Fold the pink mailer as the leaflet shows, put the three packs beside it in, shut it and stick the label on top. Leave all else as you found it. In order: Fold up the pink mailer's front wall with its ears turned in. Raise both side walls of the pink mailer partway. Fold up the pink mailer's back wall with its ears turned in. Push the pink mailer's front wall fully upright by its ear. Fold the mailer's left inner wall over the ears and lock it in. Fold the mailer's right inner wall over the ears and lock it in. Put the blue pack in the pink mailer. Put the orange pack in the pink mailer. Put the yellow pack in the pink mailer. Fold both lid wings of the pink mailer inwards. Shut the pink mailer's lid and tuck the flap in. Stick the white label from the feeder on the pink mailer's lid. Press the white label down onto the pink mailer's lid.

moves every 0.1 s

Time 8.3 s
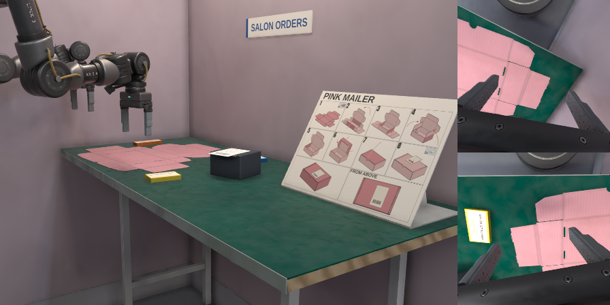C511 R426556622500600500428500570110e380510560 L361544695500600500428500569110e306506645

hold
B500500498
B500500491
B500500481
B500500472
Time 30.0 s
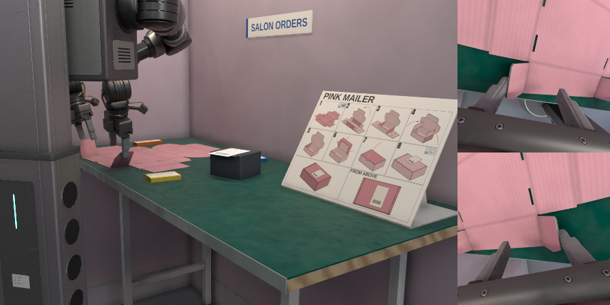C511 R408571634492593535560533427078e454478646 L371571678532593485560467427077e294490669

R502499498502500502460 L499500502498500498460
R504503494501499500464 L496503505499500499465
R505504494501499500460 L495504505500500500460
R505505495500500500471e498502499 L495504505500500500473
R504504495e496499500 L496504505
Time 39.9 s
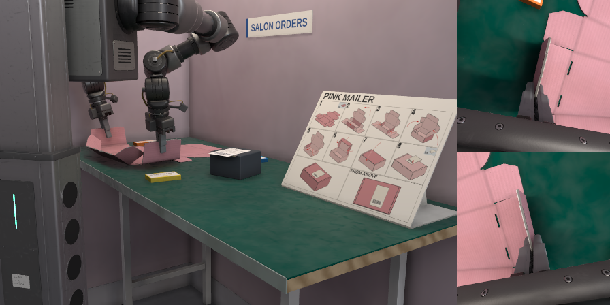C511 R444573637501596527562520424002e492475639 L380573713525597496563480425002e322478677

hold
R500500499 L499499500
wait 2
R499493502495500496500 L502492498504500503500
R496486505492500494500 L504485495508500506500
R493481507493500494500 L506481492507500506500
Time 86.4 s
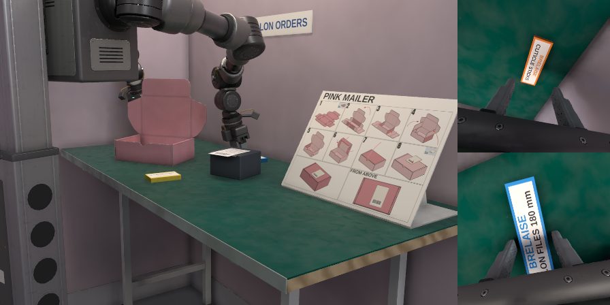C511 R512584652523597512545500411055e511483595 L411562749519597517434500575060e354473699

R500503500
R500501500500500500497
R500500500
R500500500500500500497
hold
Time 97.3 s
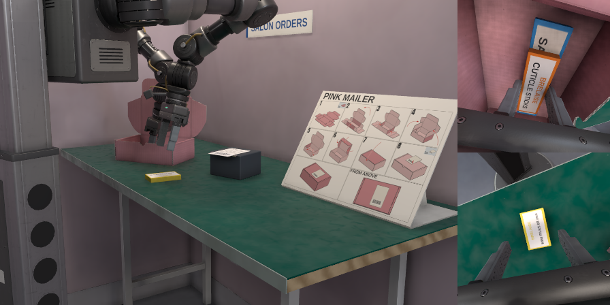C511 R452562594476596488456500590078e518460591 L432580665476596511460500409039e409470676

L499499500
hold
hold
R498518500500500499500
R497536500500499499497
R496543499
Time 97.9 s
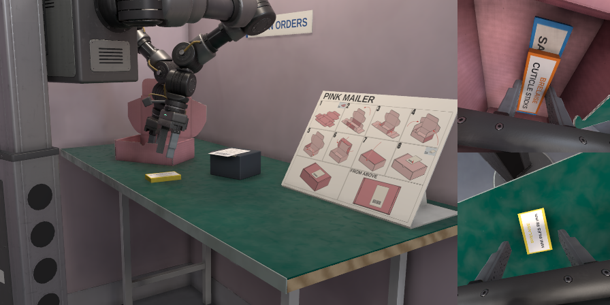C511 R451570594477597488455501589078e517467592 L432580665476596511460500409039e409470676

R496540499
R497531498e498533497
R498518499501500500497e501524494
R499509500e502516494
R500504500500500499497e502510496
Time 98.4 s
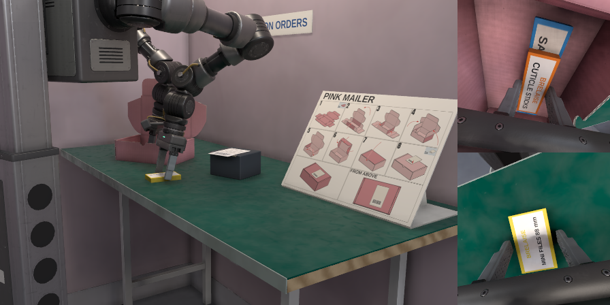C511 R450584593477597488455500589072e516483591 L432580665476596511460500409039e409470676

Re501505498
R500499500500501500497
hold
R500500500500500500497
R500500500
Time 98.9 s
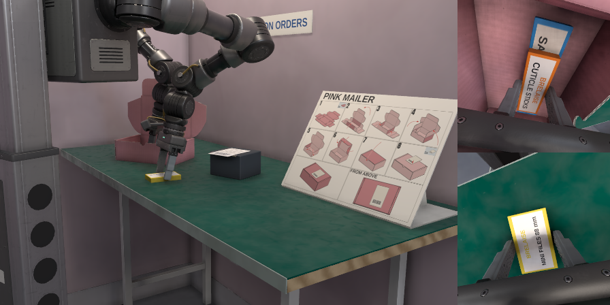C511 R450584593477597488455500589063e516484590 L432580665476596511460500409039e409470676

R500500500500500500497
hold
R500500500500500500497
hold
R500500500500500500497
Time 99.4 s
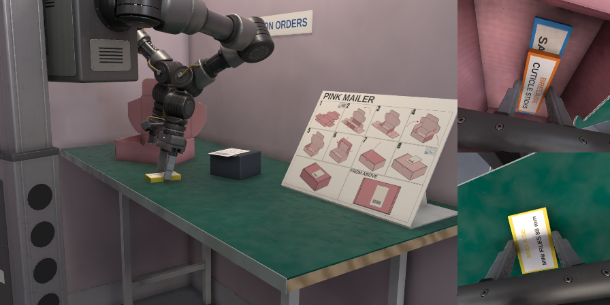C511 R450584593477597488455500589058e516484590 L432580665476596511460500409039e409470676

R500498500 L500499500500500500517
R502478501500500500497
R504453502 L500498500
R503442509501506499497e506447501 L499482498
R500444517500514499500 L497461496500500499500
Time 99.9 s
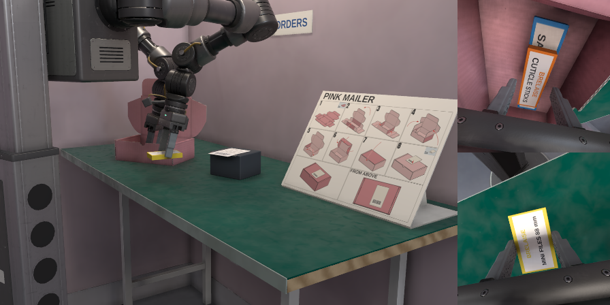C511 R451565596477597491461500592057e519470590 L432574664476596511460500409056e409468677

R494461532500520499500 L495449496499500495500
R487482549500523499500 L492448497498500489496
R483494560500524499500 L484450502498500486500
R481499562500524499500e475499523 L474455507497500485500
R481500561501524500500 L468459509497500485497
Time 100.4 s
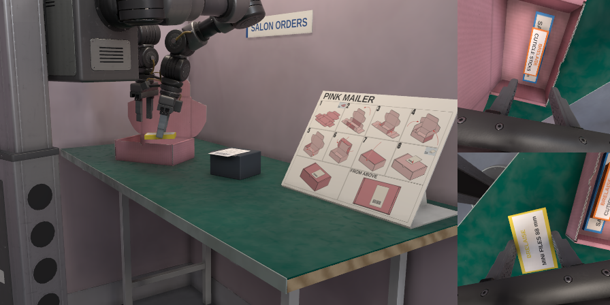C511 R444557624477597500504501600057e510460598 L423547665498600508460506409051e387446688

R481500561501524500500 L465461510497500485497
R482500559501524501500 L464462510497500487497e419477514
R483501560501524502500 L465463510497500489497
R483505559501516501500 L477476507498500493497
R484512557 L491491503
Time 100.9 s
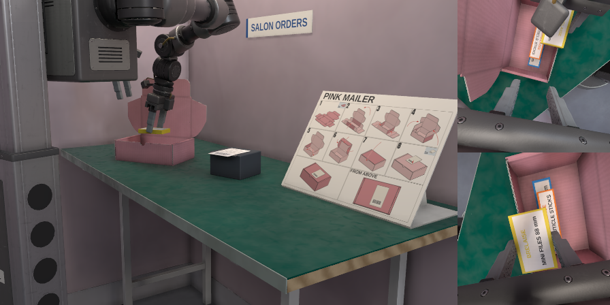C511 R434558656477597509540501592057e493465609 L407530670519598504462511408045e348436695

R489531541501501500500 L500499500500500500500
R496550520
R500544505
R500525500
R500511499
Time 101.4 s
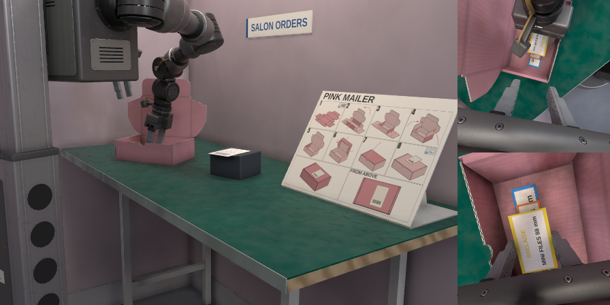C511 R432576664476597509540501592057e480478614 L407530669518598504462511408045e347436695

R500505500
hold
hold
R500500499500500500514
L500500500
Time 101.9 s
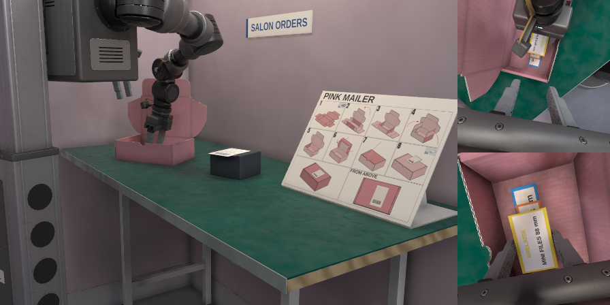C511 R432576664476597510540500592068e480479614 L407530669518598504462511408045e347436695

R500500500
hold
R500498500
R500480500
R502456500
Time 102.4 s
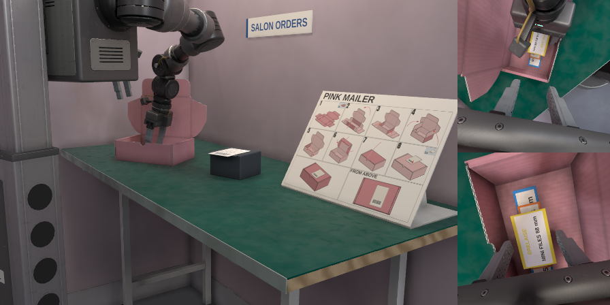C511 R432570665477597510540500592071e481477614 L407531670518598504462511408045e347436695

R509446498501501500500
R518446495501503501500
R530453492501505503500
R540460490502506504496
R545464489503507504500
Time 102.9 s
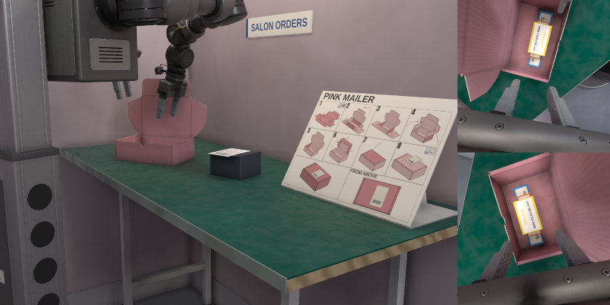C511 R447544661474595516547498588071e498459606 L407531670518598504462511408045e347436695

R545464488503507504490
R545464488502507504500
R544465488502507504495
R545465489502507505500e532480462
R545466489502507505495
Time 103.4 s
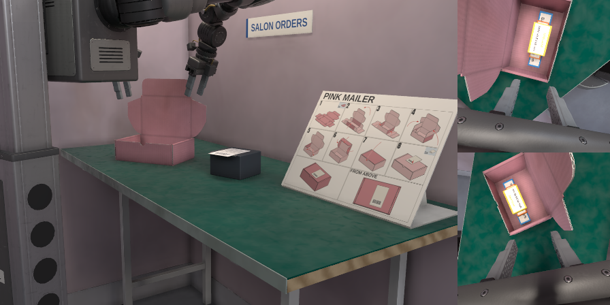C511 R472525655469592524559499581051e520448586 L407531670518598504462511408045e347436695

R545465489502507504500
R545465489502507504494
R545464488502506504500
R543466489502504503500
R529477493501503502500
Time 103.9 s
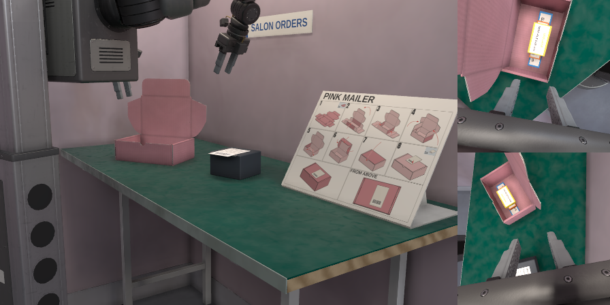C511 R495506649466588532567500574045e531440566 L407530669518598504462511408045e347436695

R512491497
hold
hold
hold
hold
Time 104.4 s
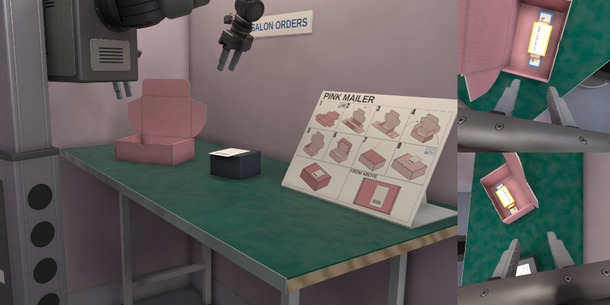C511 R496505649466588531568500574045e532439564 L407531670518598504462511408045e347436694

hold
R500501499
hold
hold
hold
hold
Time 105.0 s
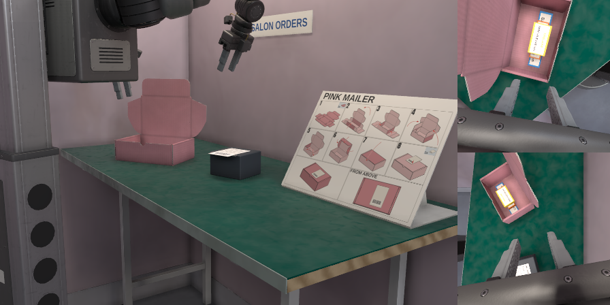C511 R497505648466588531568500574045e532439564 L407531670518598504462511408045e347436694

B500500507
B500500522
R498500501 B500500540
L497500501 B500500554
R497499502 B500500563
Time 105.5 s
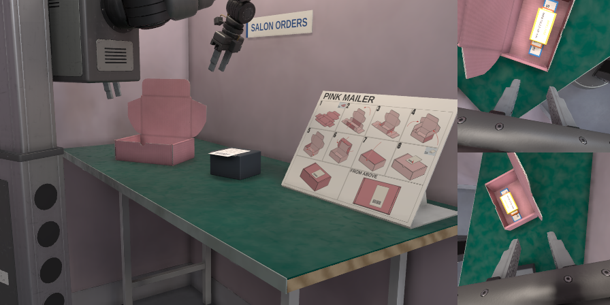C511 R486506659462588528559500580045e529439580 L395530671517598506472511405045e332436689

R498499501 B500500565
L499500500 B500500559
B500500550
B500500535
R502500499 L502500499 B500500517
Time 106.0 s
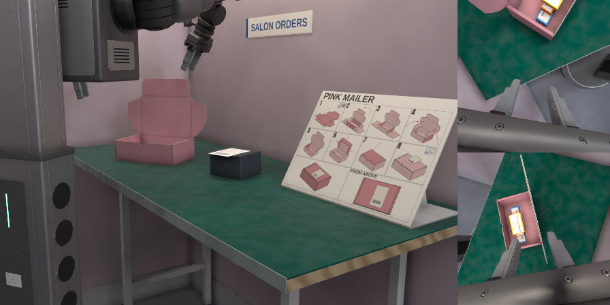C511 R461505677458589519542500591045e520439608 L369531670516598509492511401045e304436675

hold
R503500499 L503499500
L502499500
hold
hold
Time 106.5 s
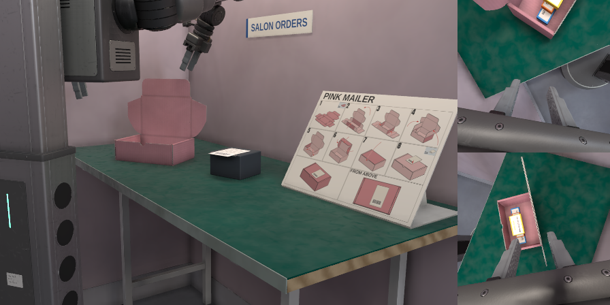C511 R461505677457588519541500591045e520439609 L369530670516598509492511401045e304436675

hold
hold
hold
R499509501500499500500 L517498516498505500500
R498517503 L534496532496510499500
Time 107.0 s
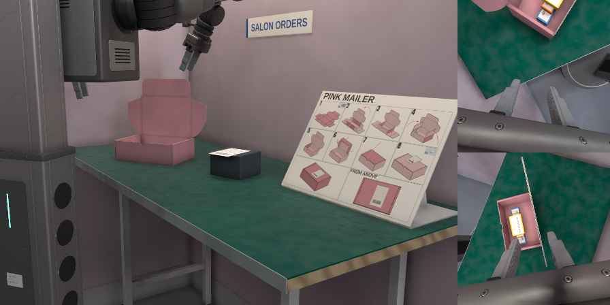C511 R460507677457588519541500591045e520440609 L372530672516598508489510401045e306436675

R499514504500499500500 L541495538495511499500
R501506502 L541495538496511499500e533499507
L540494537497512498500
L539493536497512498500
L539494537497510498500
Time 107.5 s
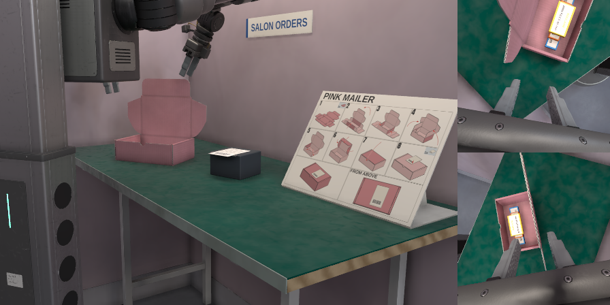C511 R460510678457588519540500592045e520442610 L394527693519598496468502405045e325437679

L537495535497508498500
L524497523498505498500
L508499508500502499500
hold
hold
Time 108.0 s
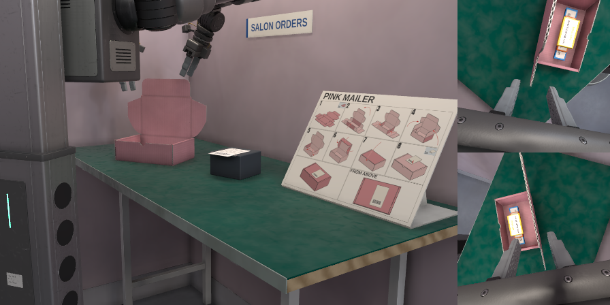C511 R460510678457588519540500592045e520442610 L404526703520597491460500408045e337439680

hold
hold
L502501501
R501500501
hold
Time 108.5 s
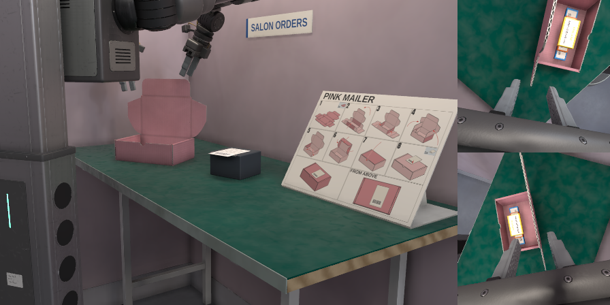C511 R460510679457588519540500592045e520442610 L405526703521597491460500408045e337439680

L499500500
hold
hold
R495511504499500501488 L503514499499500500487
R489521507498500501475 L505528499498500501475
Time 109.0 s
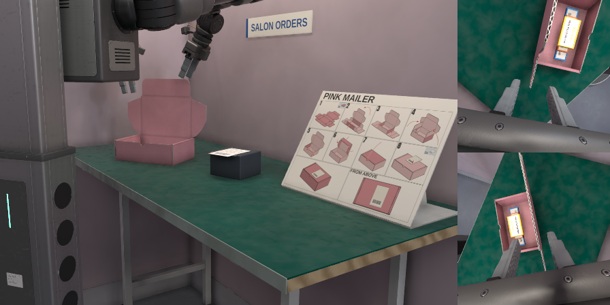C511 R459513679457588518540501592043e519443611 L405530702520597490460499408038e338440680

R487526510498500501500 L506534500497499501500
R489524510498500502465 L506532500497499501469
R493515505 L504519499
R498504500 L501505499
hold
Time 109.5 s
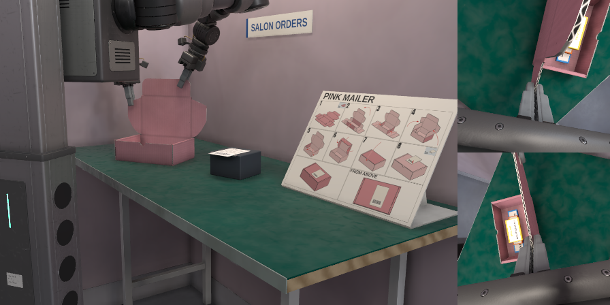C511 R455521683455588516540504592002e515449617 L407541702519597487461496408002e343449682

R499501499502500499500
R498502497511500495500
R497503493522499490500
R495504491527499488500
R495505491527499488500
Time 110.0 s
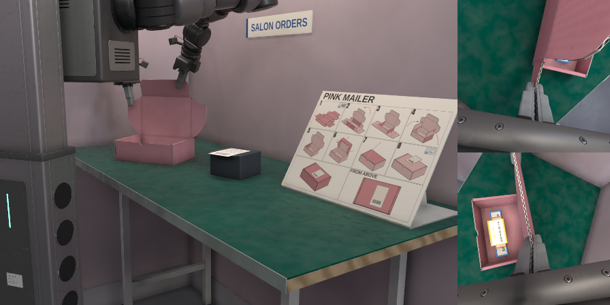C511 R454522680468583545538468587002e522450611 L407541702519597487460496408002e343449682

R496506492528499488500
R496506493526499489500e506515497
R497505496516499493500e502510500
R498503499502499499500
R501500505484499507500
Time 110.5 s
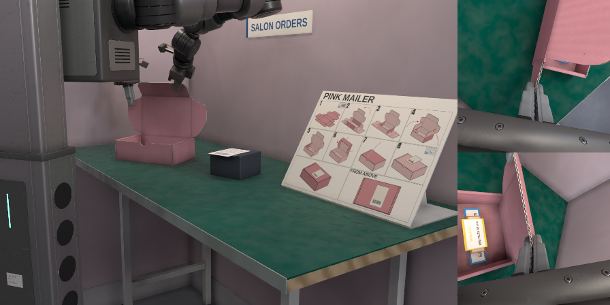C511 R453523677477572566533442575002e524454609 L407541702519597488461497408002e343449682

R503498510470499513523e495495504
R502498508475500511500e494500506
R500501503490500504500e498502503
R499502500
hold
